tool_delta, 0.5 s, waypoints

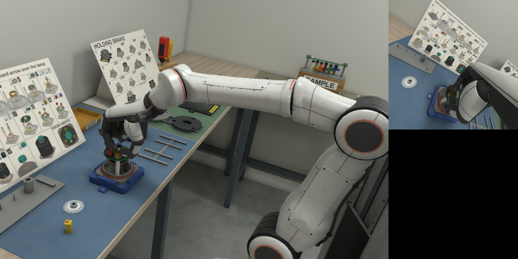R -140 531 834, -6 100 4, -85 -7 52, 0, tips 25 50 155, 26 81 157, 9 62 101, -14 58 90, -31 56 81. Base. Camera 1489, 6 45 89, 99 -14 0

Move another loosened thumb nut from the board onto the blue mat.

R500500498t501507497i501492496m500500498r500500498l501500499 B500500500
